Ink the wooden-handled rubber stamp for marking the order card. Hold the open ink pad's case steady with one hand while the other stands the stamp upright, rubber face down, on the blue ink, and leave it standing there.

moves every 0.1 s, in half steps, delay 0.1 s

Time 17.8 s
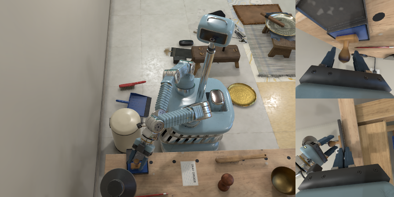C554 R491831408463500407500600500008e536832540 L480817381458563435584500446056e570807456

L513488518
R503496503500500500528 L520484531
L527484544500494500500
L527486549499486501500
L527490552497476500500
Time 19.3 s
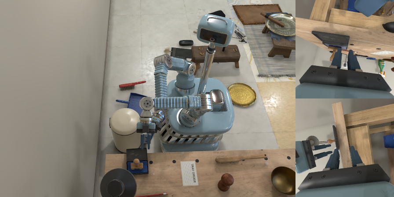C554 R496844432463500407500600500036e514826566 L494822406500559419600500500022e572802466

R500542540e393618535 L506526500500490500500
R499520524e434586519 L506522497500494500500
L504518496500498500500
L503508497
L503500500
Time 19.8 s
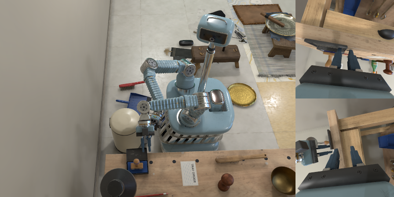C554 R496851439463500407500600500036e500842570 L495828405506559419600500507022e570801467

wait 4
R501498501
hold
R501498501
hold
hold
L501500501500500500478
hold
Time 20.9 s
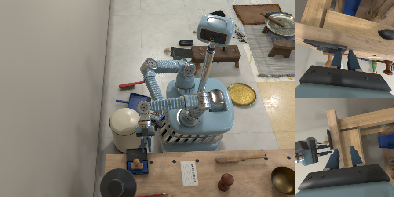C554 R496851438463500407500600500036e500843570 L495828405505558419600500507022e570801467

hold
hold
hold
hold
L503498494503502500500
L504498484501504499500
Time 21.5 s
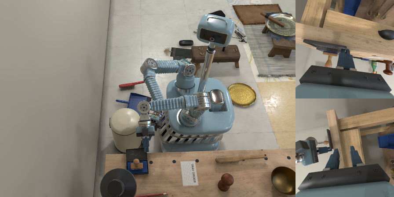C554 R496851438463500407500600500036e500843570 L495828405505558419600500507002e570801467

L508498472500506500500
L511498460500508500500
L512498453500510500500
L511498455500510500500
L511498460500510500500
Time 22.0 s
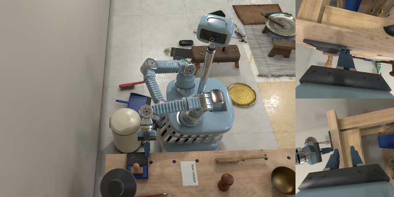C554 R496851438463500407500600500036e500843570 L496828398501559419600500501002e573802465

L508498469500508500500
L507500479
hold
L503500497
hold
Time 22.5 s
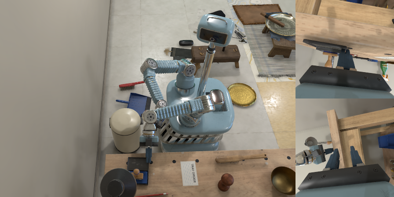C554 R496851438463500407500600500036e500843570 L497828391497558419600500496002e575803463

hold
L501500499500500500520
hold
hold
hold
L503494508
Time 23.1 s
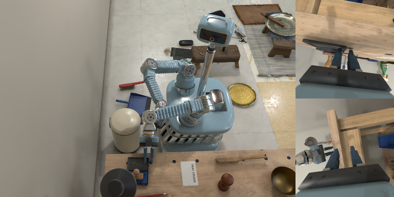C554 R496851438463500407500600500036e500843570 L497828390497558419600500496022e575803464

L503486520
R501496501 L502474535
L503466551
L505464564
L505468569e508504491
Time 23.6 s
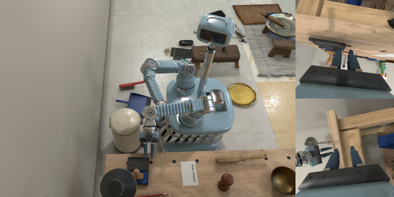C554 R496851438463500407500600500036e500843570 L498824398497559419600500496022e577803463

L505472566
L503476557
L503484540500500500500
L502490521
hold
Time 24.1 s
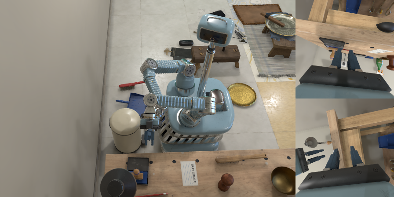C554 R496851438463500407500600500036e500843570 L498819411496558419600500496022e578804462

hold
hold
hold
hold
hold
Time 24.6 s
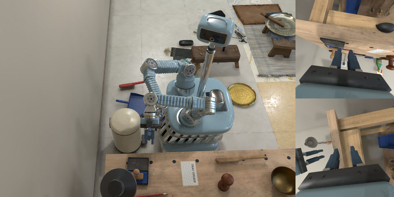C554 R496851438463500407500600500036e500842570 L498819412497559419600500496022e578804462

hold
hold
hold
hold
hold
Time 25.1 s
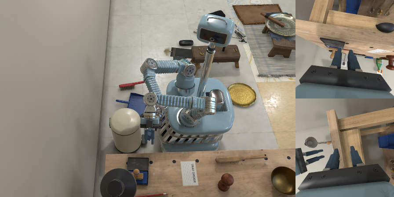C554 R496851438463500407500600500036e500842570 L498819412497559419600500496022e578804462

done
